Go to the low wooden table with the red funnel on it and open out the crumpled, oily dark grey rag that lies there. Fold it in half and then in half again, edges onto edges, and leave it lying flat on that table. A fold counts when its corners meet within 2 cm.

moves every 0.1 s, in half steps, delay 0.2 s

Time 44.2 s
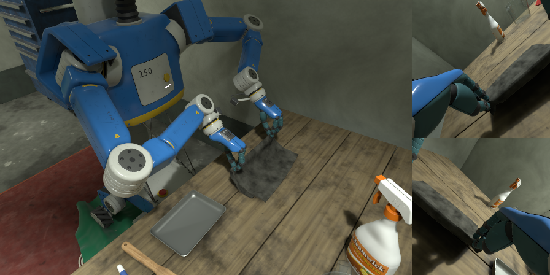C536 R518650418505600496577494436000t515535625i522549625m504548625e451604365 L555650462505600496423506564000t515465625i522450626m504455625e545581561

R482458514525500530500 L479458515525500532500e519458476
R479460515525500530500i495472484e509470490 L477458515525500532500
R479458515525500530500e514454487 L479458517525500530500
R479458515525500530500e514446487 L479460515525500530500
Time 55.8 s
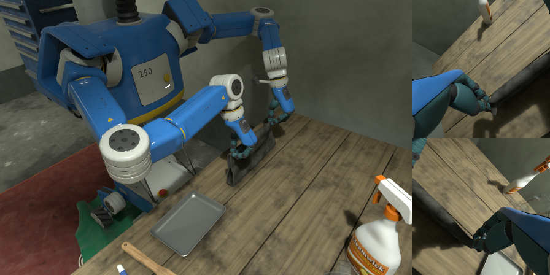C536 R518638418471593524571537440000t514534625i522548625m504547625e455589362 L556639461471593524429463559000t515465625i522450625m504455624e553573548

R484500512 L493498504
R479500515e497500497 L493498504
R479500515 L493500504
R484500512
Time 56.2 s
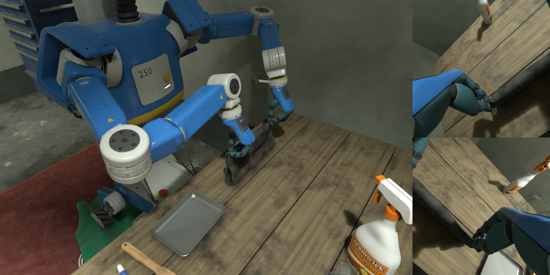C536 R517638419471593524571537440000t514534625i522548625m504547625e455589362 L555639461471593524429463559000t515465625i522450625m504455624e553573549

hold
hold
hold
hold
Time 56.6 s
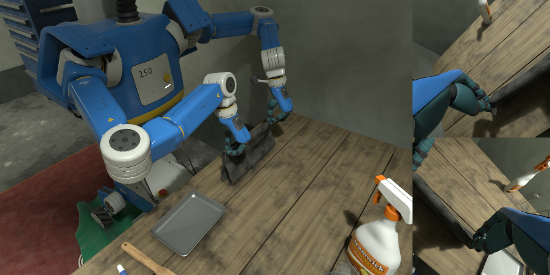C536 R514638421471593524571537440000t514534625i522548625m504547625e455589362 L555639462471593524429463559000t515465625i522450625m504455624e552573549

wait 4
R499504498 L498500499
R503506497 L501502498
R508510492 L506504493
R514510487502500501500 L511506491502500501500
R520510480504500501500 L517506484501500502500
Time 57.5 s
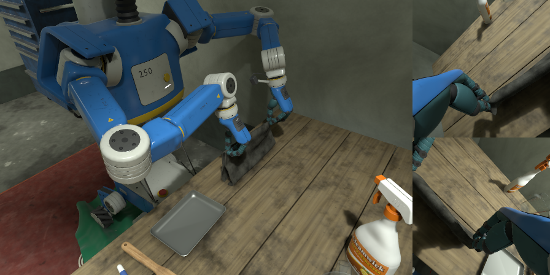C536 R515639421471593524571537440000t514534625i522548625m504547625e455590362 L555639461471593524429463559000t515465625i522450625m504455624e552573549

R528508474505500503500 L525506478503500505500
R534512468507500506500 L533510472506500508500
R539520465508500508500 L537518469508500508500
R541530463509500511500 L540530465509500511500
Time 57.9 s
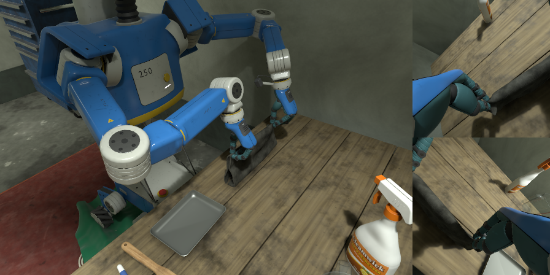C536 R519641418470592526571539441000t514534625i522548625m504547625e455590362 L558641458470592525429461559000t515465625i522450625m504455624e554575545

R543538462509500513500 L542540462511500511500
R543546462511500513500 L542550462511500513500
R541552463511500511500 L541554463511500513500
R538556467509500511500 L538560467511500513500
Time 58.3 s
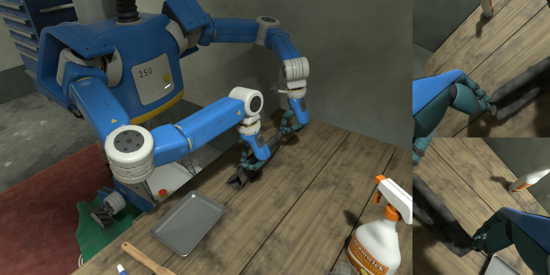C536 R527646411463588531567548444000t514534625i522548625m504547625e457591364 L566646452463588531433452556000t515466625i522451625m504456624e557581535

R535558470506500508500 L535558470511502511500
R530556475505500505500 L530556475510502509500e499530419
R522550479 L525550478509500506500
R515538483 L517540484505500505500
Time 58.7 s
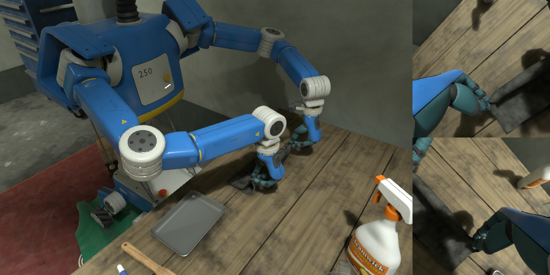C536 R535656404456582537563557448000t514534625i522548625m504547624e462595369 L574657445454581538438441552000t515466625i522451625m504456624e558588520

R509526490 L509528490
R503514495 L503514497
hold
R498500499 L498500499
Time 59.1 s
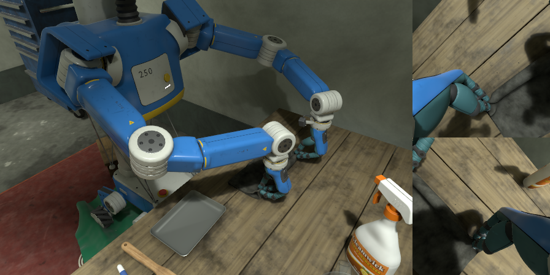C536 R539664401455581538562559448000t514534625i522548625m504547624e464598373 L578665442451577541441436550000t515466625i522451625m504456624e557592511

hold
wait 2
R498498499t506540480i496477487m501490494 L498498499502500501500t505460480i497522488m501508494
R498496499t503520492i499496497m500505499 L500496500t502480492i499502498m500493499
R501494498t501495499i500518501m500520501 L501494498t501505498i500483500m500480501
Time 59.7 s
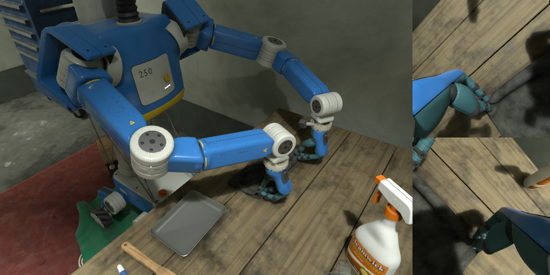C536 R539665401455581537563558448000t514534625i522548625m504547624e464598373 L579666442451577541441436550000t515466625i522451625m504456624e557592511

R501492496t501485500i500525501m500525502 L501492498t500516499i500479500m500477501
R503490497t501481500i499525499m500522500 L501490496t500521500i499477498m500480500
R503490497t500486500i499515499m500512499 L503488497i499485499m500485500
R503486497t500495500i499505500m500504500 L503486497t500505500i500494500m500492500
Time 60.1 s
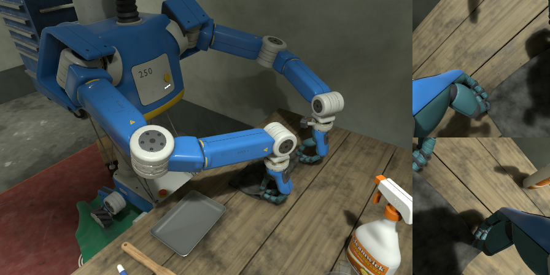C536 R540664400455581538562558448015t515532624i522561626m504563625e464598373 L579665441451577541441436549014t515468623i522438625m504439625e557592510

R503480497 L503480497i500501501
R503464495i500499500e510478501 L503464497498500499500
R501452496501498498500e508472494 L503450497
R496448501498492493500 L496446501493506496500
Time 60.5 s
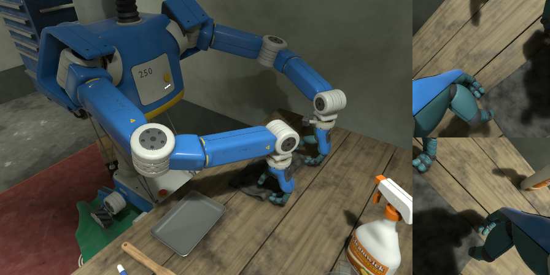C536 R541661399455581538563558448042t515519624i521576625m504575625e465596373 L580662441451577541441436549042t515482624i521424625m504425625e558591509

R492454508495486488500 L486454507488512492500
R486470515495478482500 L477468515482520489500
R480482521494474478500 L470482521477524485500
R475492524492470475500 L467490524475526485500
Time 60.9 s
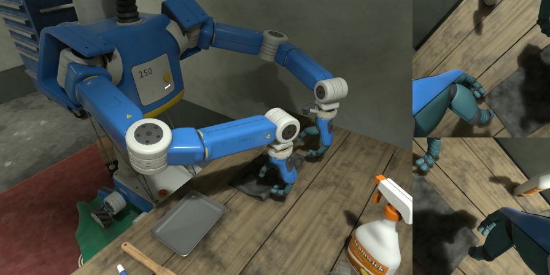C536 R541652399457584534567555450041t515519624i521575625m504575626e464591369 L580653440454580540442440554041t515481624i521426625m504425625e559586513

R475494524490470475500 L465492524475526485500
R477494525490470475500 L465492524475526485500
R477494525492470475500 L465494524473528484500e487490563
R475494524492470475500 L467494524473528484500
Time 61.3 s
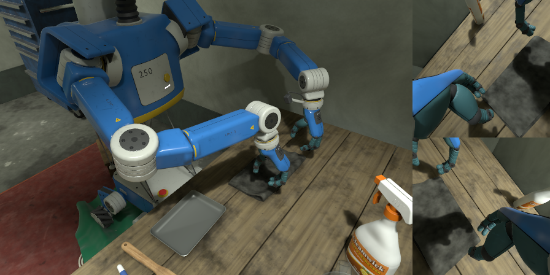C536 R537650404467592520585538464041t515519624i521575625m504575626e456591363 L574650445471590531448458575041t515481624i521426625m504425625e557585532

R473494522491470473500 L467492524475528485500
R473494522491470473500 L465492524475526485500
R475494522492470475500 L466494526475526485500
R475496522492472477500 L466496526475526487500
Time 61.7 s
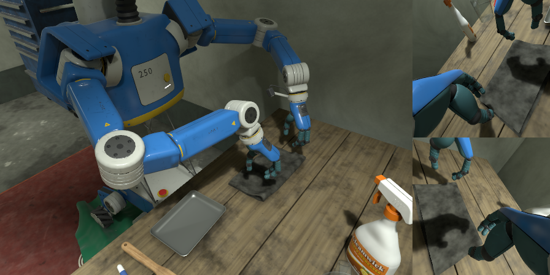C536 R533649408482598509596520481041t515519624i521575625m504575626e448593359 L568649449486597519461477589041t515481624i521426625m504425625e553581545

R478496521492474477500 L471496523476524487500
R481496518495480482500 L474496518482520489500
R487498511497486487500 L482496512488514492500
R493500504
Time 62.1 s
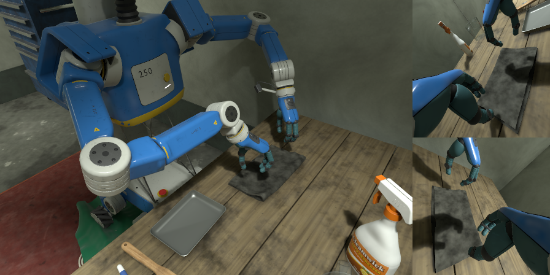C536 R530648412497600501600503499041t515519624i521575625m504575626e442594356 L563648453497600504475496597041t515481624i521426625m504425625e548577556

L496500501
R498500501500498500500
hold
hold
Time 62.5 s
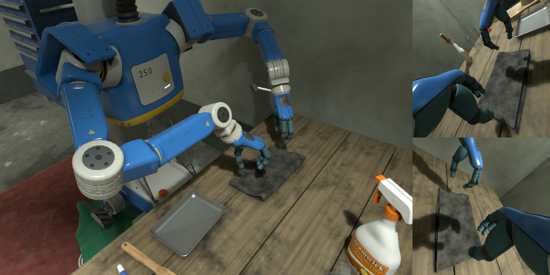C536 R529648413501600500600499503041t515519624i521575625m504575626e441595356 L561648454500600500479500598041t515481624i521426625m504425625e547577558

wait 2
R498502499
R499502498
hold
R498502499
hold
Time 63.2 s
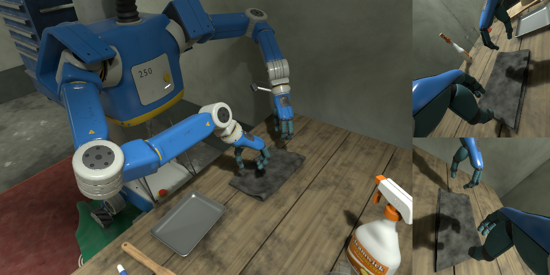C536 R529648413500600500600500504041t515519624i521575625m504575626e441595356 L561648454500600500479500598041t515481624i521426625m504425625e547577558

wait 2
R503502503500496500500t500491500i500510501m500510500 L494502498498506499500t500509501i500490500m500490501
R509504505500490500500 L489504495498514499500
R518506509500480500500t500492500i500508500 L484508491500524500500t500508500m500492500
R524510511500474500500e524484504 L479510486501532498500
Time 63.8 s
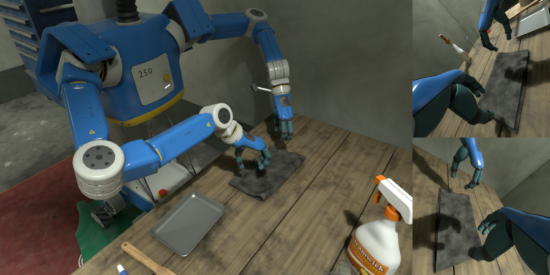C536 R530648413500600500600500506049t515515625i521579626m504579626e441595356 L561648454500600499482501598049t515485624i521421626m504421625e547577558

R527512514500470500500 L474512483501538498500
R529512514501468498500 L472512482500540500500
R529510516501468498500 L472512482500540500500
R527512514500468500500 L472512482500540500500
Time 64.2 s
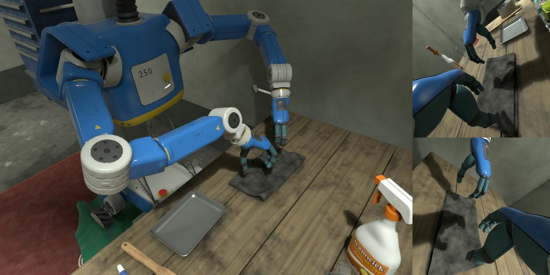C536 R535650416500600500597500526060t515510625i521584625m504585626e446592357 L556651451500600500507500600060t515490624i521416625m504416625e549579554

R529512514500468500500 L471514484500540500500
R529512514500468500500 L471512484500540500500
R529512516501468498500 L471512484500540500500
R527512516501468498500 L474512483500540500500
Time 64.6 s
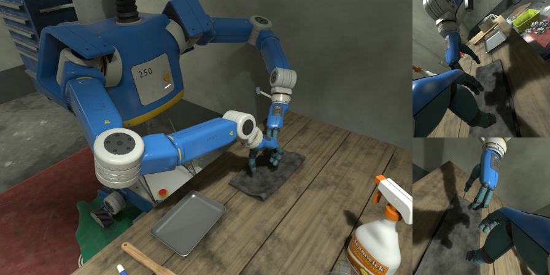C536 R541652418500600500590500544060t515510625i521584625m504585626e451590359 L552653448500600500531500595060t515490624i521416625m504416625e551583550

R527512514499468498500 L474512483500540500500
R529514514498468499500 L474512483500538500500
R529520514500472500500 L471520484501534498500
R531528517500478500500 L470528481501528498500e508526455
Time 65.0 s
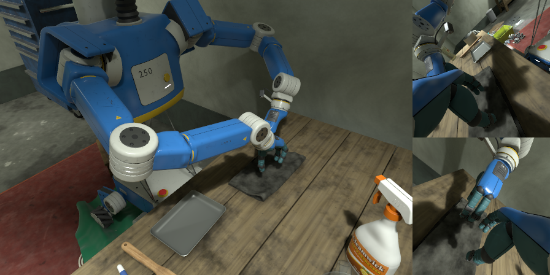C536 R548655421501600500576500565060t515510625i521584625m504585626e459590365 L546656444499600500558501581060t515490624i521416625m504416625e553589542

R533542517500486500500 L468542481500518500500
R531552517 L470552481
R522554512 L478554488
R511548507 L487548494
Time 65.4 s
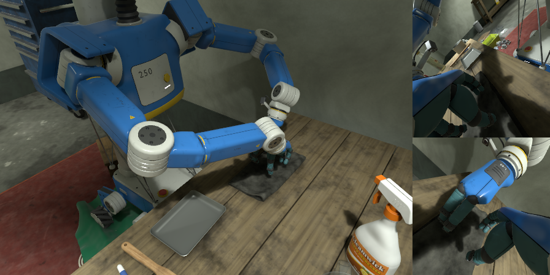C536 R555663424500600500569500573060t515510625i521584625m504585626e466596373 L541663440500600500569501573060t515490624i521416625m504416625e554594535

R501534502 L495536497
R498524501e506512516 L496524499
R496518499m500501500 L498520501
Rt500501500 Li500498500
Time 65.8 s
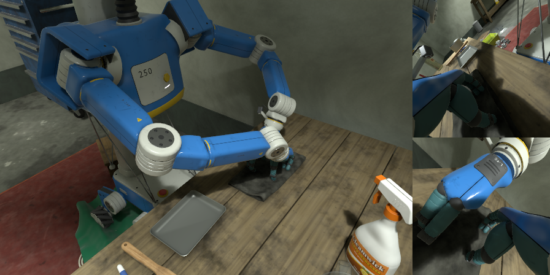C536 R556669425501600500569499573060t515509625i521584625m504584625e467599377 L539669439500600499568501573060t515492624i521417625m504417625e553598534

L499520502i500497500
Lt500497501m499497501
Rt500502500 Li500496501
Rt500513500i500488500m500489500 Lt500486500i500512500m500511501
Lt500488500
Ri500488500m500488500 Lt500501500i500512500m500512500
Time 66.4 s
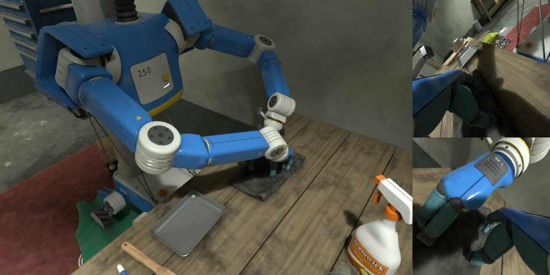C536 R556669425501600500569499573058t515509624i521582625m504583625e468599377 L539669439500600499569501573059t515492625i521418626m504418625e553598533

Rt500498500i500488500m500488500 Lt501505500i500512500m500512500
Ri500488500m500489501 Li500512500m500512500
Rt501500500i500494500m500495501 Lt501493500i500505499m500501500
Rt502518497i500492497m500498498 Lt502474496i500513496m500505498
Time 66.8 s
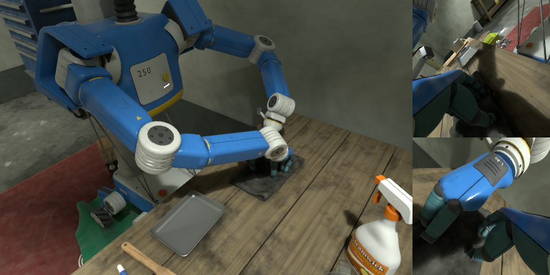C536 R556669426501600500569499573039t514515624i521570626m504569625e468599377 L539669438500600498569501573044t514489624i521430626m504431625e553598533

Rt503535491i500483493m500493496 Lt504459489i499521492m500509496
Rt505545485i499476490m500489495 Lt505457485i499524490m500512495
Ri499480492m500489497 Lt504469487i499519492m500511496
Rt503526489i499483493m500491498 Lt504475489i499518493m501509498
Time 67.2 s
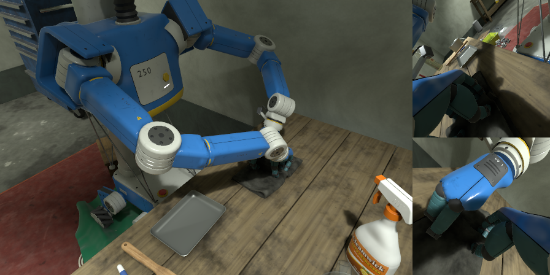C536 R556669425501600500569500573011t516533621i521557622m504562622e468599377 L539669439500600499568501573010t515466621i521444622m504440622e553598533

Rt504526488i500482493m501491498 Lt504474489i500519492m501509498
Rt504528487i500480492m501490497 Lt505473488i501521492m501510498
Ri500479491m501490496 Lt505471487i502522491m500511497
Rt503528488i497480492m500490497 Lt505472488i501521491
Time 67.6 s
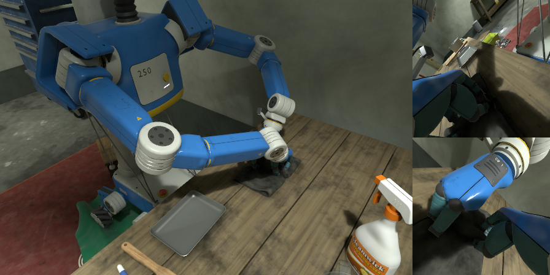C536 R556669425501600500569499573005t517536621i522556623m505558623e467599377 L539669439500600499569501573006t514465621i519445623m505443623e552598533

Rt502524491i499483494m500491498 Lt504475490i500519492m500510497
Rt502520493i499485495m500493498 Lt503481494i500515495m500507498
Rt500515495i497488496m500494498 Lt502487497i501511497m500505499
Rt500511497i498491497m500495499 Lt502490498i502508498m500504499
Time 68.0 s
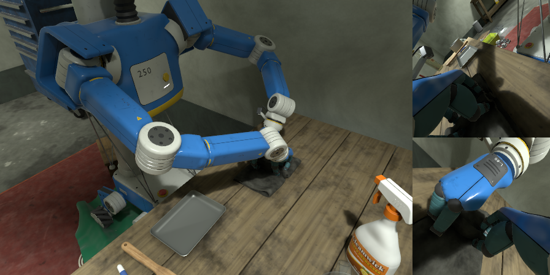C536 R557669425501600500569499573005t517535622i523555624m505556624e468599377 L539669438500600499569501573006t514466622i519446624m504445624e553598533

Rt500508499i500493499m500496500 Lt501493499i500507499m500503500
R497516495t500505499i500495499m500498500 Lt501495499i500505499
Rt500504500i499497500 Lt501496499i500504499m500502500
Rt500504499 Lt501496499i500503499
R495510495t499503500i500498500 L502514507t500497500i500502500m500501500
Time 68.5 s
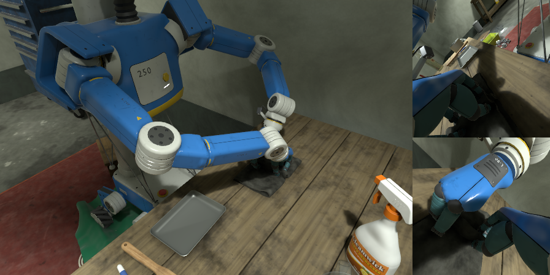C536 R556669426501600500569499573007t516532624i521554625m505555625e468599377 L539669438500600498568501573008t515470624i521447625m504446625e553598533

R495498495t500502500m500499500 L502500507t500497500i500501500
R497476497i500499499 L502478507t500497500
R496446499i500498499 L500448506m500501500
R499420502501500496500 L500420506503500497500
R502410507506500493500 L502412509506500491500t501497500
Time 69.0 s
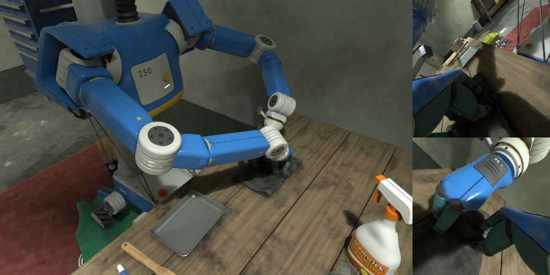C536 R556667425500600500569500573010t516531625i521555626m504556625e467598376 L539668439500600500568501573011t515471624i521446625m504446625e553597534

R507414512511498489500e497476487 L509416513514500487500e519442491
R516420519517498484500e496488491 L516422519522500481500
R522434525520500480500 L522432525527500476500
R527446532522500479500t499502500 L527446532528500472500
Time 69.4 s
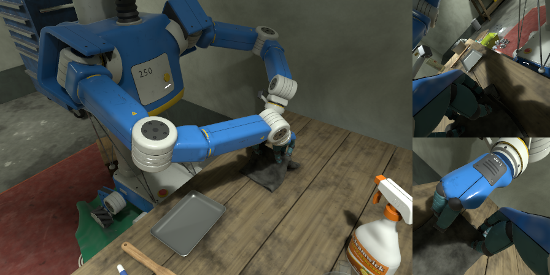C536 R558651427504600504568495573010t516531625i521556626m504556625e466591372 L541652441504600504568494573011t515471625i521446626m504445626e555588535

R531464537522500481500 L532464536528500474500
R536478543522500481500 L537480541528500474500
R533490538517500484500 L533492538525500478500
R523498529512500487500t500503499m500498500 L523498529519500484500
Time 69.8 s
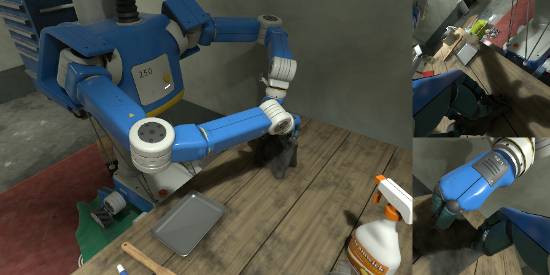C536 R565639434518596519566474571010t516530625i521556626m504556625e467594373 L548640448523594524565467569011t515472625i521446625m504445626e558575533

R512498518508500492500 L512498516511500491500
R504500507 L504500507
hold
hold
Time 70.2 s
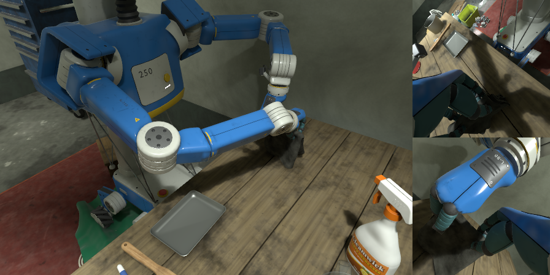C536 R570638439525593527563463568010t516531625i521555626m504555626e468598377 L553639453532589534561454564011t515472625i521446625m504446626e559573532

hold
hold
hold
hold
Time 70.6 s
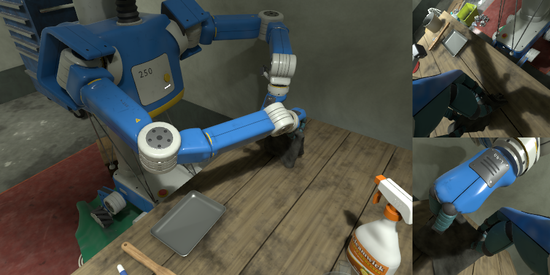C536 R570638440525593527563463568010t516530625i521555626m504555626e468598377 L553639454532589534561453564011t515472625i521446625m504446626e559573532

hold
hold
hold
hold
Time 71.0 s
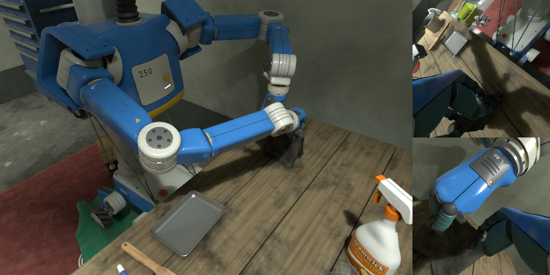C536 R570639440525593527563463568010t516530625i521555626m504555626e468598377 L553639454532589534561454564011t515472625i521446625m504446626e559573532

hold
hold
hold
hold
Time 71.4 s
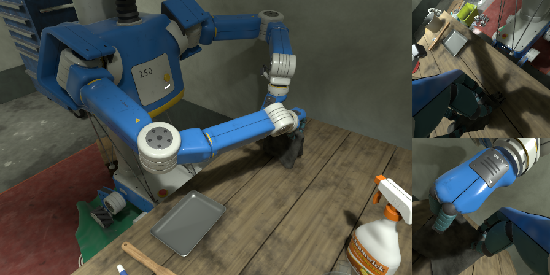C536 R570639440525593527563463568010t516530625i521555626m504555626e468598377 L553639454532589534561454564011t515472625i521446625m504446626e559573532

hold
hold
hold
hold
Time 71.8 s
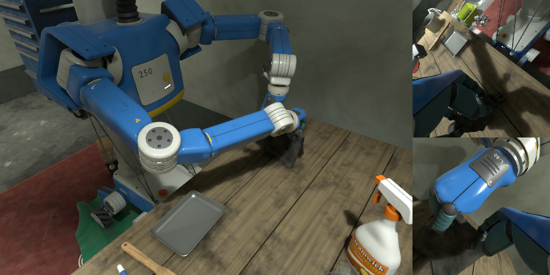C536 R570639440525593527563463568010t516530625i521555626m504555626e468598377 L553639454532589534561454564011t515472625i521446625m504446626e558573532

hold
hold
hold
hold
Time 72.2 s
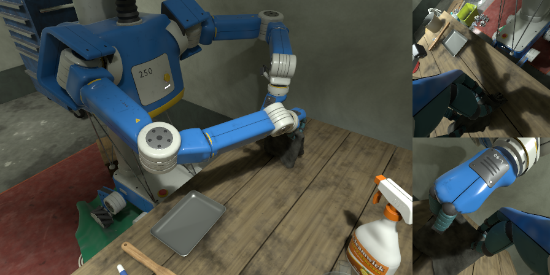C536 R570639440525593527563463568010t516530625i521555626m504555626e468598377 L553639454532589534561454564011t515472625i521446625m504446626e558573532

hold
hold
hold
hold
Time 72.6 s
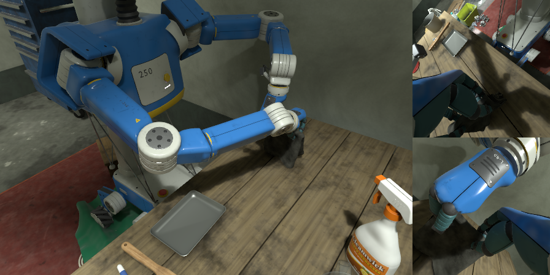C536 R570639440525593527563463568010t516530625i521555626m504555626e468598377 L553639454532589534561454564011t515472625i521446625m504446626e558573532

hold
hold
hold
hold
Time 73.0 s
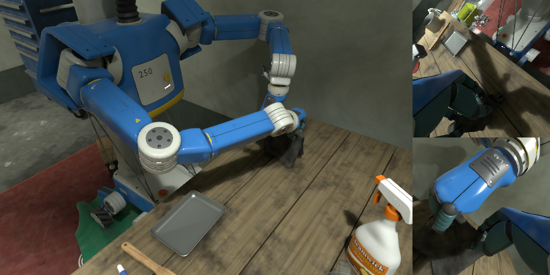C536 R570639440525593527563463568010t516530625i521555626m504555626e468598377 L553639454532589534561454564011t515472625i521446625m504446626e558573532

hold
hold
hold
R489506493501500496500 L489508493503500497500
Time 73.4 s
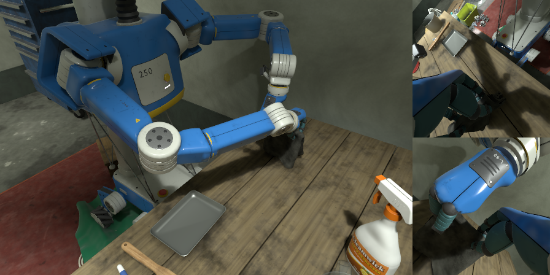C536 R570639440525593527563463568010t516530625i521555626m504555626e468598377 L553639454532589534561454564011t515472625i521446625m504446626e558573532

R480514482503500495500 L480516482506500491500
R464528465508500492500 L464528463514500487500
R452536450511500491500e438552477 L450536449519500482500
R438540438508500492500 L436540437522500479500
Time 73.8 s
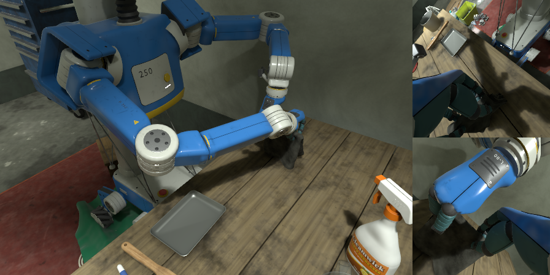C536 R568640437527592528562461567010t516531625i521555626m504555626e463602375 L551641452535586536559450563011t515472625i521446625m504446626e560576526

R433538432505500495500 L430540429521500477500i500502500
R433542432 L430544429520500479500
R435546435 L433550432517500482500
R438554438 L437556435516500486500t500496499m501502499e457536376
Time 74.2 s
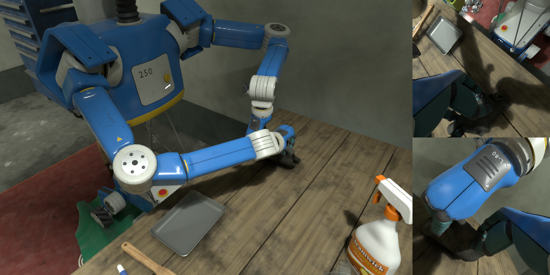C536 R557648425531589533561454565010t516531625i521555626m504555626e448611368 L540648439546575548551434555011t515472625i521446626m504446625e558583500

R441556441 L440558440514500487500i500502499
R450554449 L448554449509500488500m500502500
R461548460e468520504 L459548460506500493500
R476534475 L473536476
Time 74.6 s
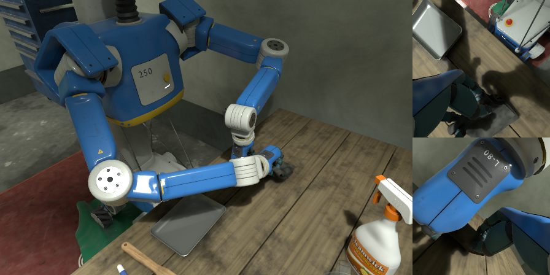C536 R545658413531589533561454565010t516531625i521555626m504555626e435617367 L528659427553564556544423546011t515472625i521447626m504446625e550590478

R487524488 L485524488
R493512496 L493512496498500499500i500502500
hold
hold
